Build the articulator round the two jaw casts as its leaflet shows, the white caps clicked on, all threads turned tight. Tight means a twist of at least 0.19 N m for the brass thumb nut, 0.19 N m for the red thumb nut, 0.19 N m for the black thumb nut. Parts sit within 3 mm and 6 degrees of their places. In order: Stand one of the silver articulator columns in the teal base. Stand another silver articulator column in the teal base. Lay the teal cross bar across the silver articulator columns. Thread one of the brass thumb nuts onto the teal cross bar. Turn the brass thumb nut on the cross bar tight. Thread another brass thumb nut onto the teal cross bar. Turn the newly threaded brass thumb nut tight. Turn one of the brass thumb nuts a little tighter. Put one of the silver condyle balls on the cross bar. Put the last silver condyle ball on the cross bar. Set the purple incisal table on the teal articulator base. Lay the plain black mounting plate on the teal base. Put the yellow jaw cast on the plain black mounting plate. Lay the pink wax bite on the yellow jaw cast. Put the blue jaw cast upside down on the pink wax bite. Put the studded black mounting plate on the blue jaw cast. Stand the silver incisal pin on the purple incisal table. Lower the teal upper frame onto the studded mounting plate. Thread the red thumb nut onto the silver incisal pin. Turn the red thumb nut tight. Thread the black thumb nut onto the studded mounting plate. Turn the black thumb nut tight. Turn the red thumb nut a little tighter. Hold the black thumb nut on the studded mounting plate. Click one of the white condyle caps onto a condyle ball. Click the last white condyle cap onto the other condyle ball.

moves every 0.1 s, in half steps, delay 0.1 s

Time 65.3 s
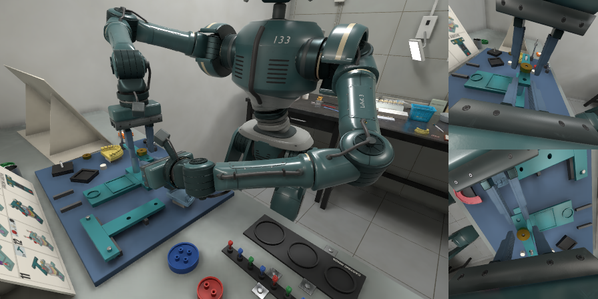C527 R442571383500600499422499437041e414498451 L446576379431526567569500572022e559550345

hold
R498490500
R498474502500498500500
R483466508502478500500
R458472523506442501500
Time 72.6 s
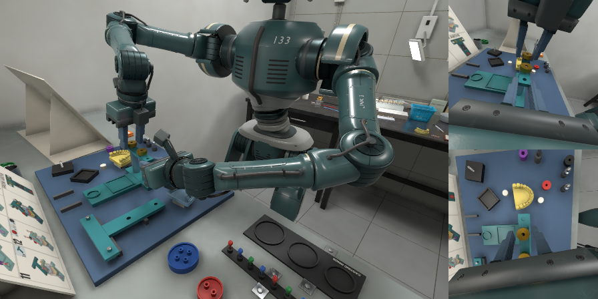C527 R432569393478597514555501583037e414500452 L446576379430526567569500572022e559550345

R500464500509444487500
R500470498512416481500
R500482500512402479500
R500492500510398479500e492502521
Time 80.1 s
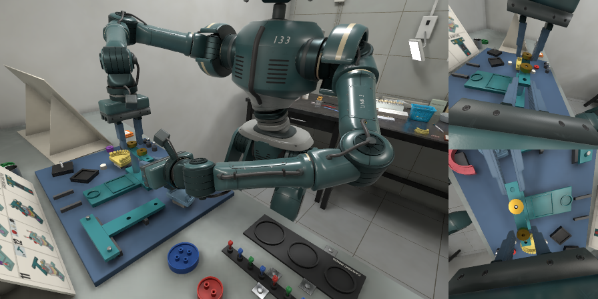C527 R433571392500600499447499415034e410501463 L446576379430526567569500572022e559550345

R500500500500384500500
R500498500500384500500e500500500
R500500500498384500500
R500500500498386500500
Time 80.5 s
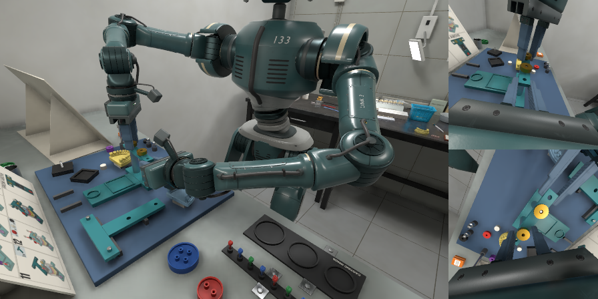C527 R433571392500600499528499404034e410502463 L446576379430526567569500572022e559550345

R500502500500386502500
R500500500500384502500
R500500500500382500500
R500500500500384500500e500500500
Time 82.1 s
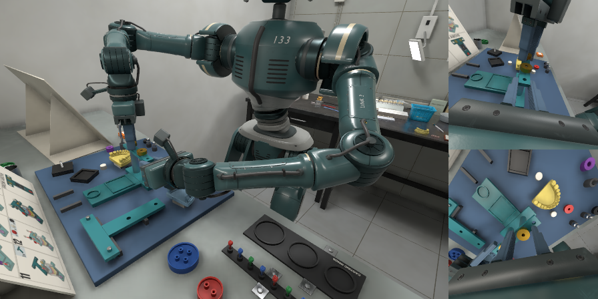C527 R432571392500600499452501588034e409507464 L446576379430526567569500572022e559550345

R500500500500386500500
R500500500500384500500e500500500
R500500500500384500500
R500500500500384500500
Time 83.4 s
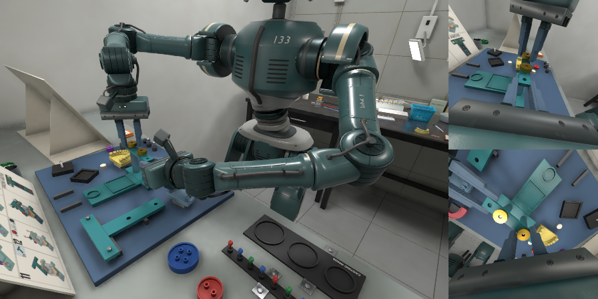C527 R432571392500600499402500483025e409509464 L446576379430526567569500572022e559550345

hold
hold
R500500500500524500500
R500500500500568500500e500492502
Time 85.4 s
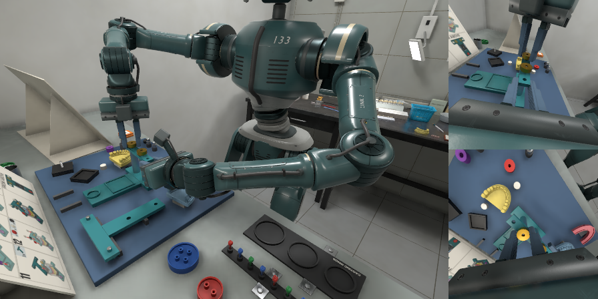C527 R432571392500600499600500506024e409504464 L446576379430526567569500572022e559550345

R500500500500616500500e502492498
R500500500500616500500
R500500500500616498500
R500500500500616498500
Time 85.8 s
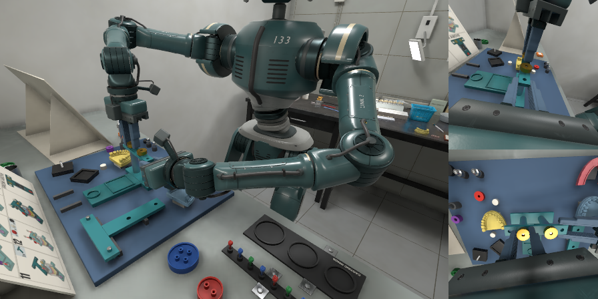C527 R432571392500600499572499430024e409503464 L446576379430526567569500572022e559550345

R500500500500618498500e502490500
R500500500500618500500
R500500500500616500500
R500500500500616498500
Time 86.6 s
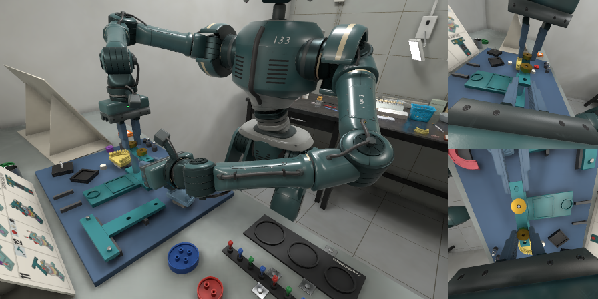C527 R433571392500600499423499436024e410500463 L446576379430526567569500572022e559550345

hold
R500500500500502500500
hold
hold
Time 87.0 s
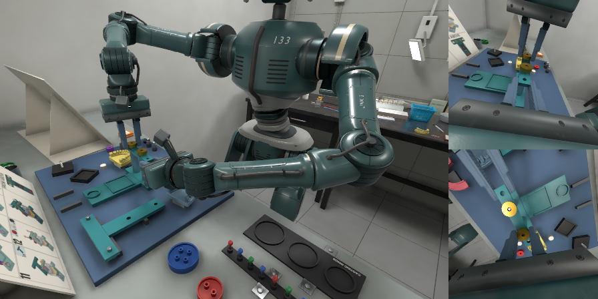C527 R432571392500600499416499445024e410500463 L446576379430526567569500572022e559550345

R500500500500500500510
hold
hold
hold
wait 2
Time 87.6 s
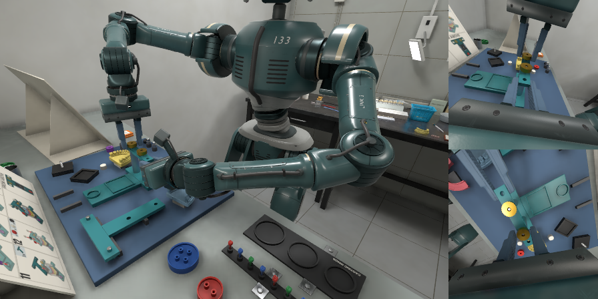C527 R432571392500600499416499445034e410500463 L446576379430526567569500572022e559550345

R500500500500474500500
R500500500500430500500
R500500500500398500500
R500500500500386500500e500504498
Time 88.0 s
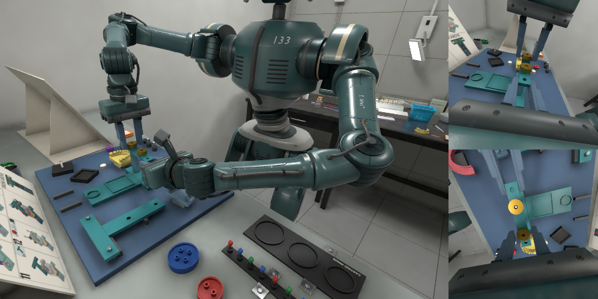C527 R433571392500600499447499415034e410502463 L446576379430526567569500572022e559550345

R500500500500384500500
R500500500500384500500
R500500500500384500500
R500500500498384500500e498502504
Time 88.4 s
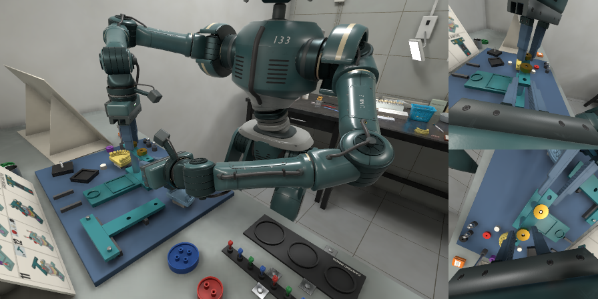C527 R433571392500600499527499404034e410503463 L446576379430526567569500572022e559550345

R500500500498384500500
R500500500500384502500
R500500500500384502500
R500500500500386500500
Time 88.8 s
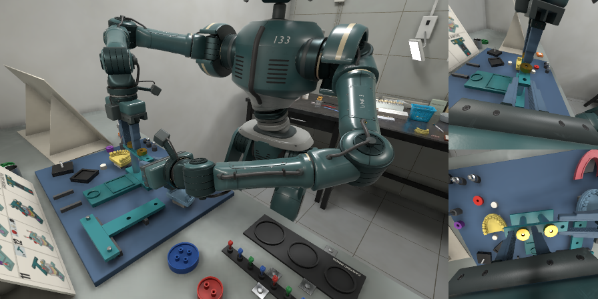C527 R433571392500600499590500456034e409504463 L446576379430526567569500572022e559550345

R500500500500386500500e498502504
R500500500500384500500
R500500500500382500500
R500502500500384500500
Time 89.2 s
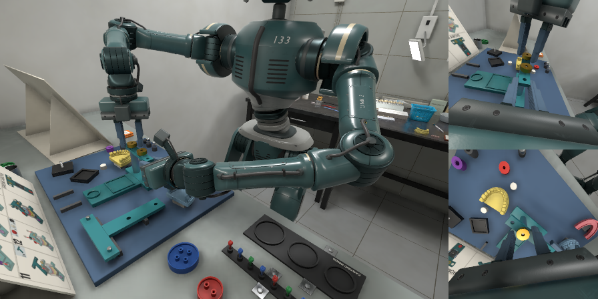C527 R433571392500600499593500538034e409505463 L446576379430526567569500572022e559550345

R500500500500384500500e500502500
R500500500500384500500
R500500500500384500500
R500500500500384500500
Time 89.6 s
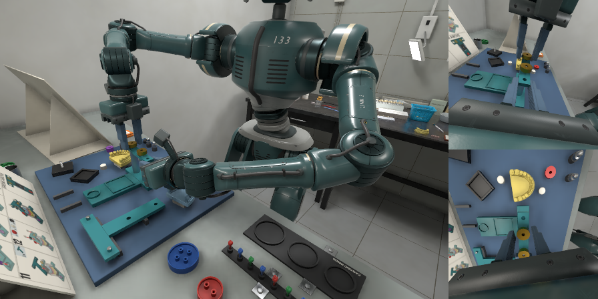C527 R432571392500600499533501594034e409506464 L446576379430526567569500572022e559550345

R500500500500386500500e500500500
R500500500500386500500
R500500500500384500500
R500500500500384500500
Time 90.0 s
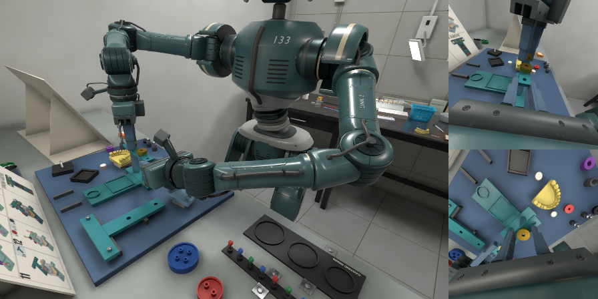C527 R433571392500600499453501588034e409507464 L446576379430526567569500572022e559550345

R500500500500384500500
R500500500500384500500e500500500
R500500500500384500500
R500500500500384500500
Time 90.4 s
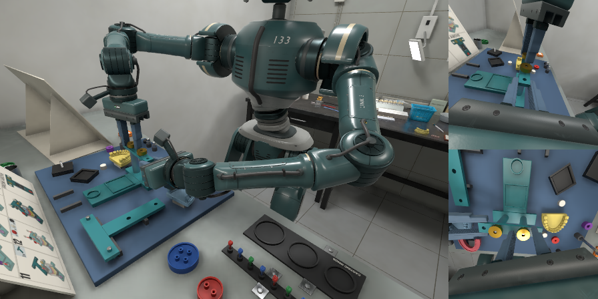C527 R433571392500600499403500524034e409508464 L446576379430526567569500572022e559550345

R500500500500410500500
R500500500500456500500
R500500500500488500500
hold
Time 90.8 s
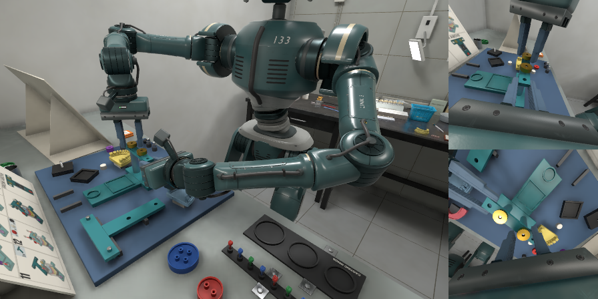C527 R433571392500600499402500482034e409509464 L446576379430526567569500572022e559550345

hold
R500500500500500500466
hold
hold
hold
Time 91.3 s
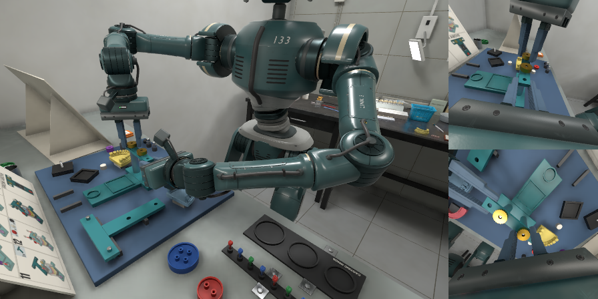C527 R432571392500600499402500482025e409509464 L446576379430526567569500572022e559550345

hold
hold
R500500500500526500500
R500500500500570500500e500490502
R500500500500602500500
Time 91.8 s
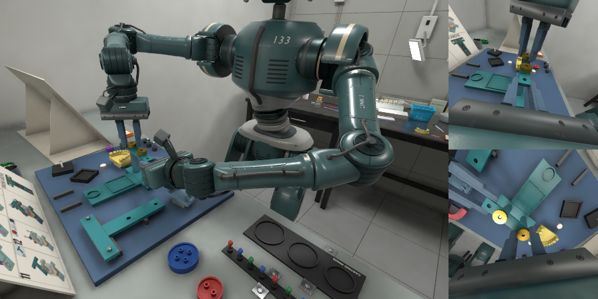C527 R432571392500600499400500495025e409508464 L446576379430526567569500572022e559550345

R500500500500614500500
R500500500500616500500
R502500500500616500500
R502500500500616500500e502490498
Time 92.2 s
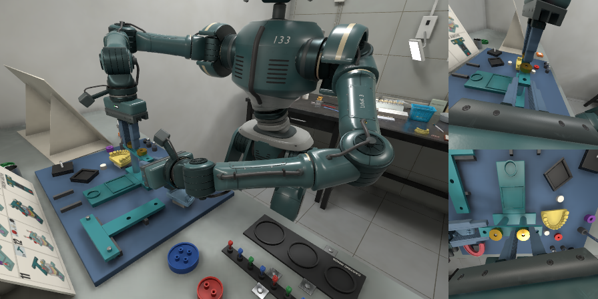C527 R432571392500600499429501570025e409508464 L446576379430526567569500572022e559550345

R502500500500614500500
R502500500500616500500
R502500500500616498500
R502500500500616498500
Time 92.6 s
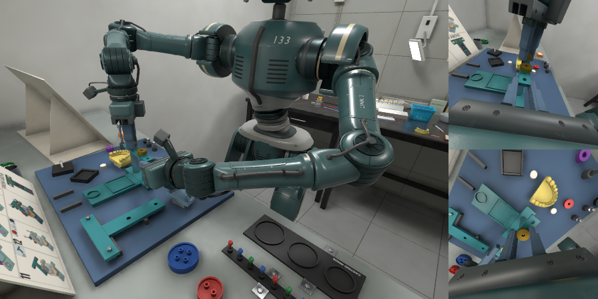C527 R432571392500600499504501600025e409507464 L446576379430526567569500572022e559550345

R502500500500616500500e502490498
R502500500500616500500
R502500500500616500500
R502500498500614498500
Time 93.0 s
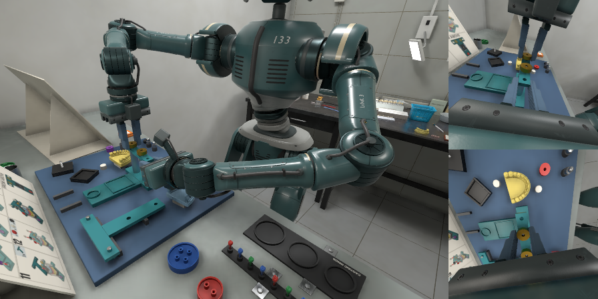C527 R432571392500600499577501563025e409505464 L446576379430526567569500572022e559550345

R502500498500614498500e502492498
R502500498500616500500
R500500498500616500500
R500500498500616500500
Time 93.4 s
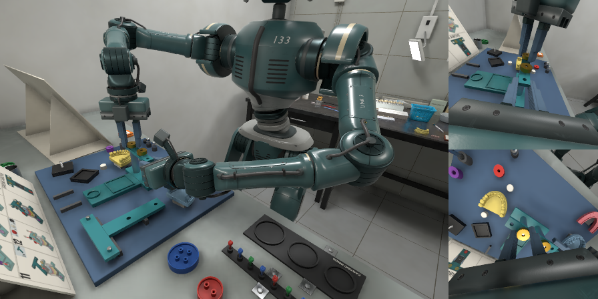C527 R432571392500600499599500485025e409504463 L446576379430526567569500572022e559550345

R500500498500616500500
R500500498498616500500e502490500
R500500498498616500500
R500500498500616500500
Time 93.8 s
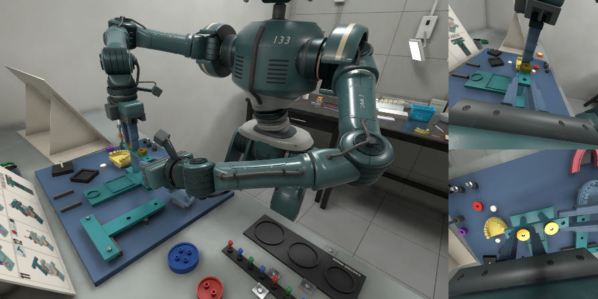C527 R433571392500600499555499417025e410503463 L446576379430526567569500572022e559550345

R500500500500616498500
R500500500500616498500e502492498
R500500500500616500500
R500500500500616500500
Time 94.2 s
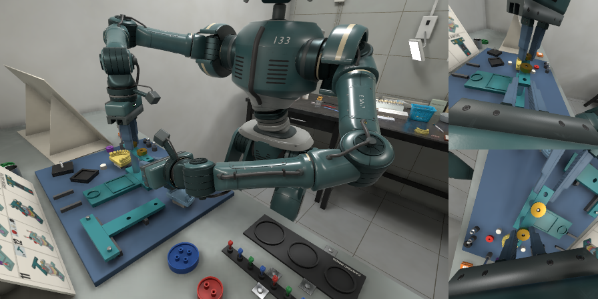C527 R433571392500600499475499403025e410502463 L446576379430526567569500572022e559550345

R500500500500616500500
R500500500500590500500
R500500500500546500500
hold
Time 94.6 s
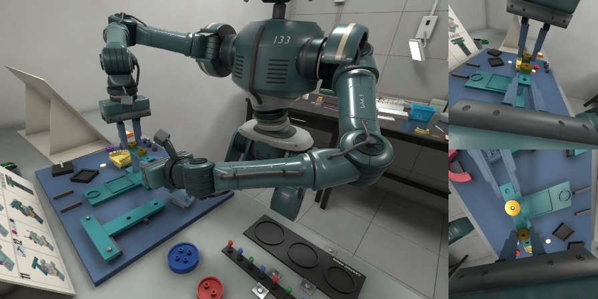C527 R433571392500600499418499443025e410501463 L446576379430526567569500572022e559550345

hold
hold
R500500500500500500510
R500500500500500500509e502490500
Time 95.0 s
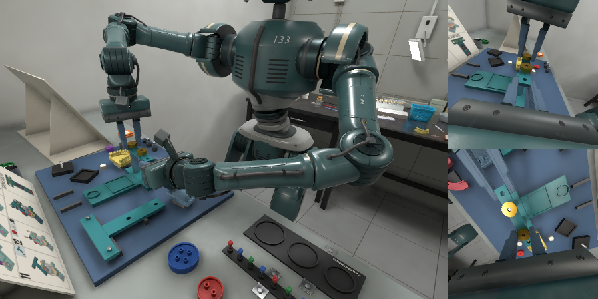C527 R433571392500600499417499445025e410501463 L446576379430526567569500572022e559550345

Re502490500
hold
R500500500500474500500
R500500500500430500500
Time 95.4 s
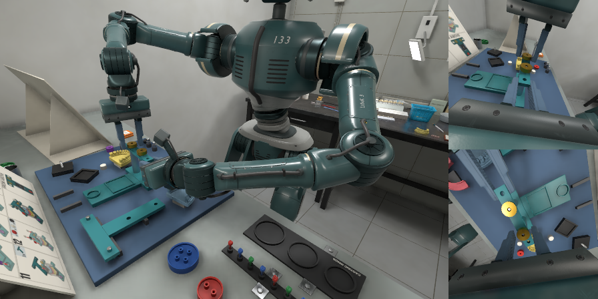C527 R433571392500600499418499443034e410500463 L446576379430526567569500572022e559550345

R500500500500398500500
R500502500500386500500
R500500500500384500500
R500500500500384500500e500506498
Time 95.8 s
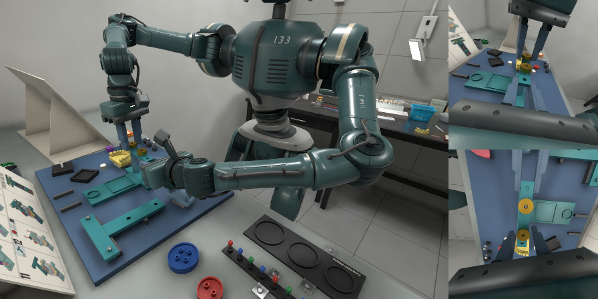C527 R433571392500600499476499403034e410503463 L446576379430526567569500572022e559550345

R500500500500384500500
R500500500498384500500
R500500500498386500500e498502504
R500500500500384500500
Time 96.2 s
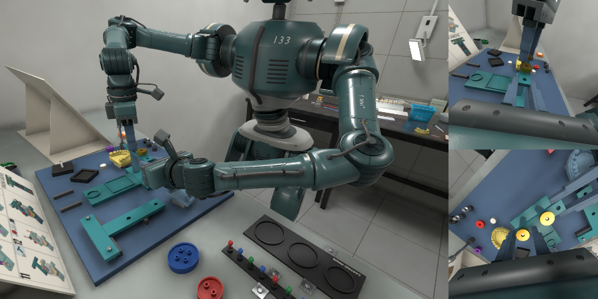C527 R433571392500600499556499417034e409504464 L446576379430526567569500572022e559550345

R500500500500384502500
R500500500500384500500
R500500500500384500500
R500500500498384500500e500502500
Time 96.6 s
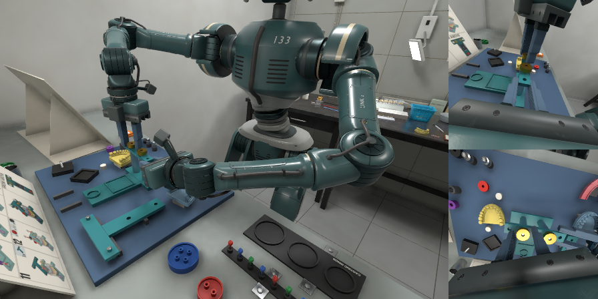C527 R433571392500600499599500486034e409505463 L446576379430526567569500572022e559550345

R500500500498384500500
R500500500500384500500
R500500500500384500500
R500500500500384500500e500502500
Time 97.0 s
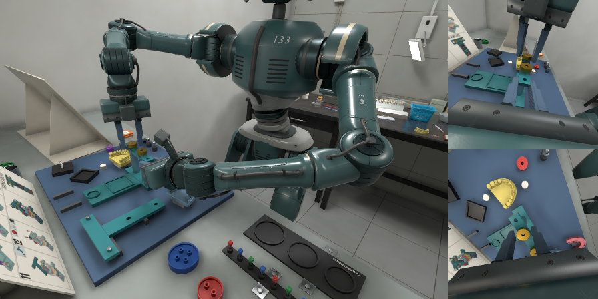C527 R433571392500600499576500565034e409506464 L446576379430526567569500572022e559550345

R500500500500384500500
R500500500500386500500
R500500500500384500500
R500500500498384500500e500502500
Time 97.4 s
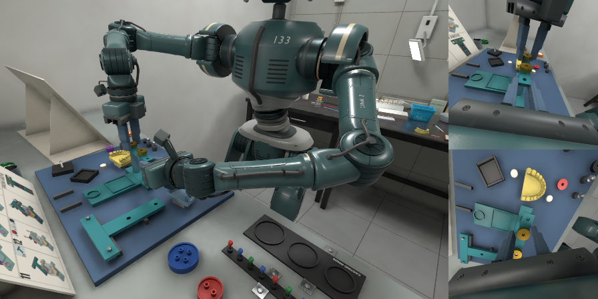C527 R432571392500600499503501600034e409507464 L446576379430526567569500572022e559550345

R500500500498384500500
R500500500500384502500
R500500500500384502500
R500502500500386500500e500500500
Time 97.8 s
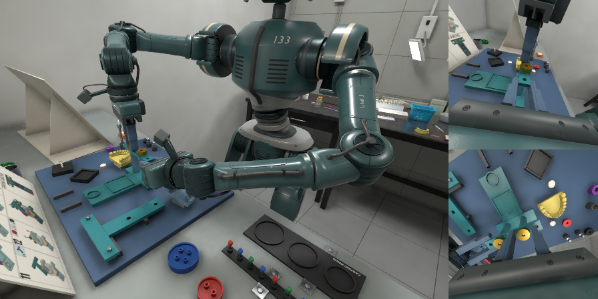C527 R433571392500600499427501569034e409508464 L446576379430526567569500572022e559550345

R500500500500384500500
R500498500500384500500
R500500500500410500500
R500500500500454500500
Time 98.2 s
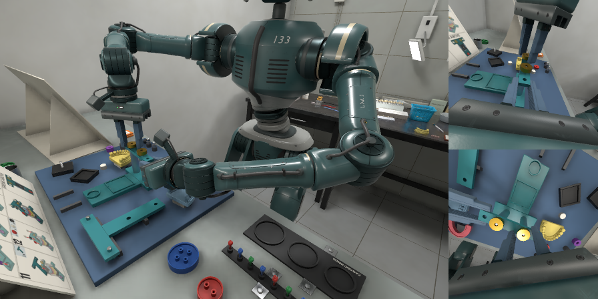C527 R433571392500600499400500494034e409509464 L446576379430526567569500572022e559550345

hold
hold
R500500500500500500466
hold
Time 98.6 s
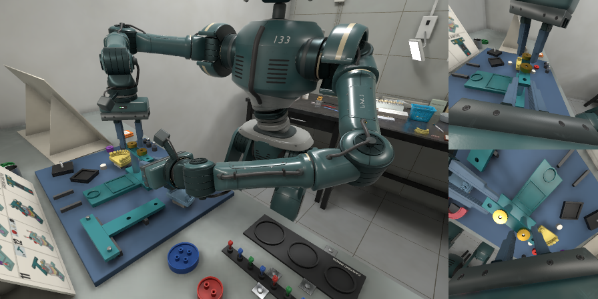C527 R433571392500600499402500482034e409509464 L446576379430526567569500572022e559550345

hold
hold
R500500500500508500500
R500500500500546500500
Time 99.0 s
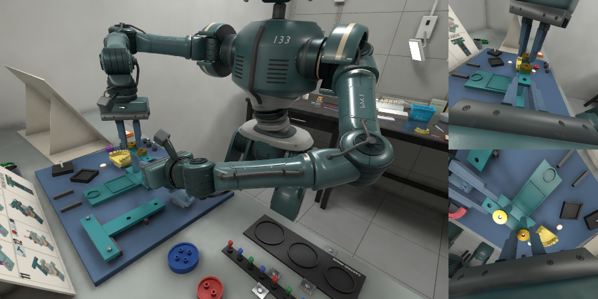C527 R432571392500600499402500482025e409509464 L446576379430526567569500572022e559550345

R500500500500588500500e500492502
R500500500500610500500
R500500500500616500500
R502500500500616500500
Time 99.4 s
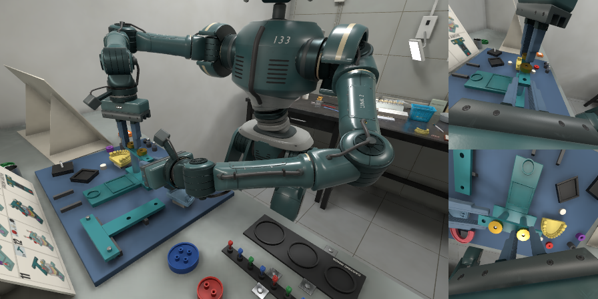C527 R432571392500600499410500544025e409508464 L446576379430526567569500572022e559550345

R502500500500616500500e502496496
R502500500500616498500
R502500500500616498500e500492502
R502500500500616498500
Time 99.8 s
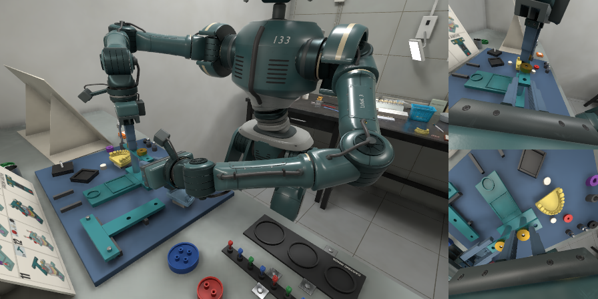C527 R432571392500600499473501596025e409507464 L446576379430526567569500572022e559550345

R502500500500616500500
R502500500500616500500
R502500500500616498500e502492498
R502500500500616498500
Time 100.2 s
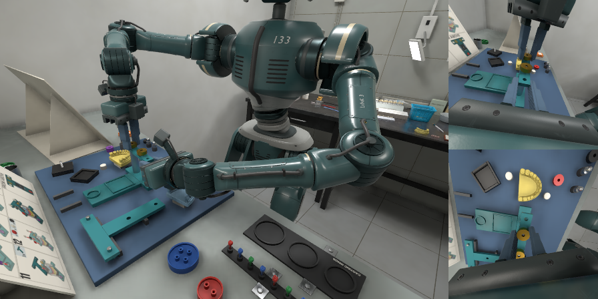C527 R432571392500600499553501585025e409506464 L446576379430526567569500572022e559550345

R502500498500616500500
R502500498500614500500
R502500498500616498500e502492498
R502500498500616498500
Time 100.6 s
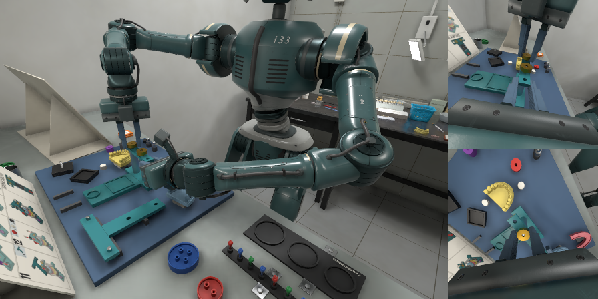C527 R432571393500600499599500517025e409505463 L446576379430526567569500572022e559550345

R500500498500616500500
R500500498500616500500
R500500498500616500500
R500500498500616500500e502492498
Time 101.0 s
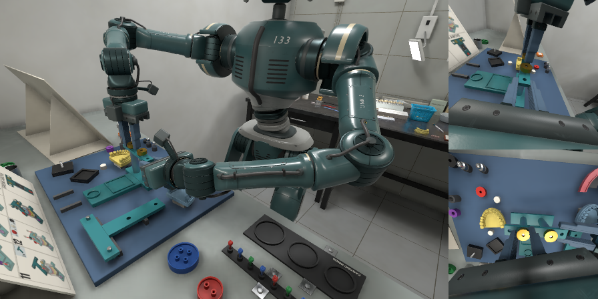C527 R433571393500600499579500438025e409504463 L446576379430526567569500572022e559550345

R500500498500616500500
R500500498500616500500
R500500500500616500500e502490500
R500500500500616500500
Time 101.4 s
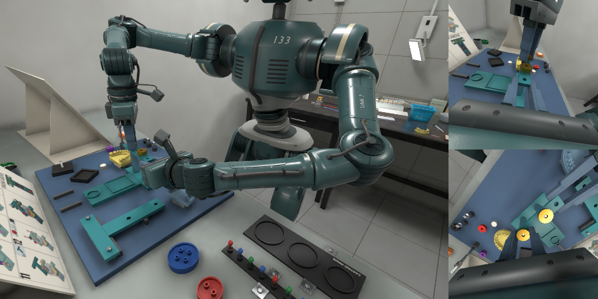C527 R433571392500600499506499400025e410502463 L446576379430526567569500572022e559550345

R500500500500616500500
R500500500500616500500
R500500500500608500500
R500500500500570500500e502492498
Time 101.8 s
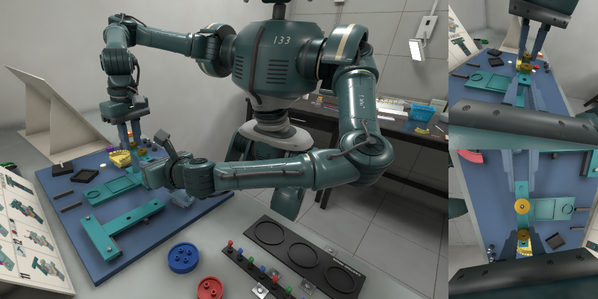C527 R433571392500600499430499428025e410502463 L446576379430526567569500572022e559550345

hold
hold
hold
R500500500500500500510
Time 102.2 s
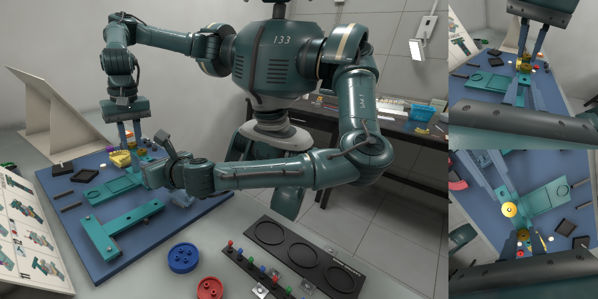C527 R433571392500600499417499445025e410501463 L446576379430526567569500572022e559550345

hold
hold
hold
R500500500500476500500
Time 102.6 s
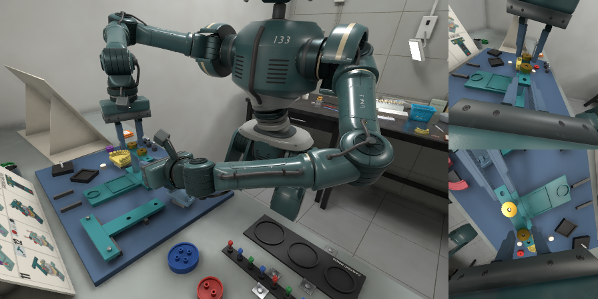C527 R433571392500600499417499445035e410501463 L446576379430526567569500572022e559550345

R500500500500432500500
R500500500500400500500
R500500500500390500500
R500500500500386500500e498502504
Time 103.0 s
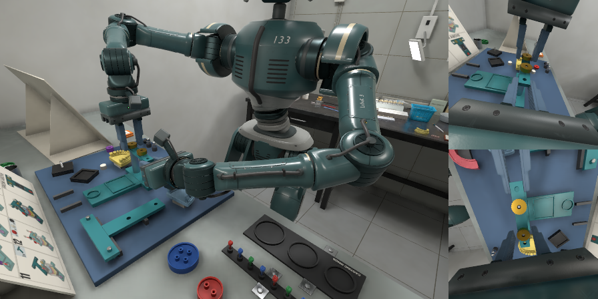C527 R433571392500600499455499411035e410502463 L446576379430526567569500572022e559550345

R498502500500386500500
R500500500500386500500
R500500500500388500500
R500500500498388500500e498502504
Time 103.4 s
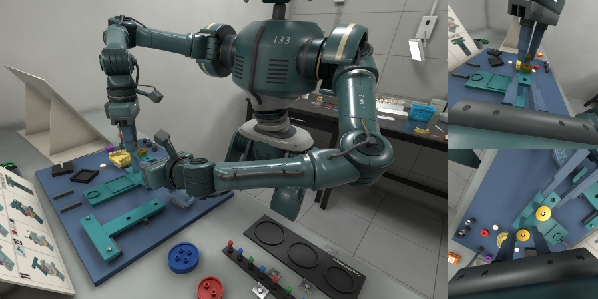C527 R433572392500600500535499406035e410504463 L446576379430526567569500572022e559550345

R500500502498388500500
R500500502500388500500
R500500500500386500500
R500500498500388500500
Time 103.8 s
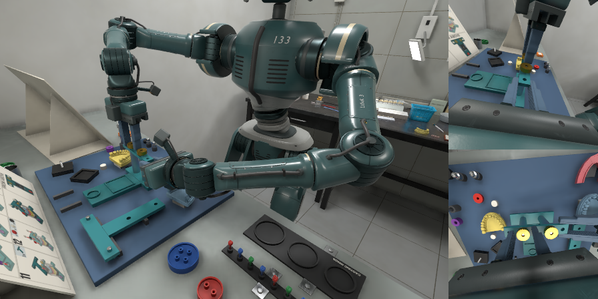C527 R433572393500600499592499461035e409505463 L446576379430526567569500572022e559550345

R500500500498388500500e500500500
R500500500498386500500
R500500500500388502500
R500500500500388502500
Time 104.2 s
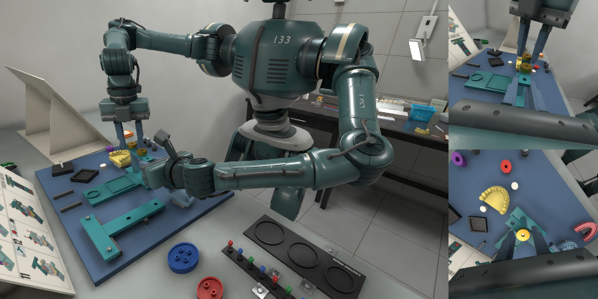C527 R433571392500600499591500541035e409506464 L446576379430526567569500572022e559550345

R502500500500386500500
R500500500500386500500e500502500
R500500500500388500500
R500500500500388500500
